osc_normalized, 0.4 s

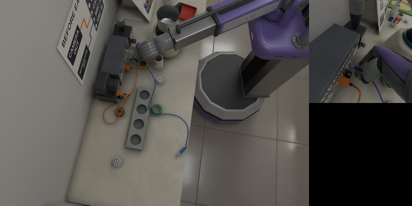R 719 171 59, 42 20 -89, -15 -95 -28, 4, tips 15 31 122, 16 63 122, 6 36 86, -9 32 79, -18 32 70. Base. Camera 639 785 1169, -2 -32 -95, -100 1 2

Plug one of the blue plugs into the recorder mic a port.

[-0.028, 0.013, -0.024, 0.003, 0.000, -0.025, 0.95, 0.000, 0.016, -0.002, 0.000, 0.000, 0.000, 0.000, 0.000, 0.000, 0.000, 0.000, 0.000, -0.001, -0.002, -0.006, 0.000, 0.000, 0.000]
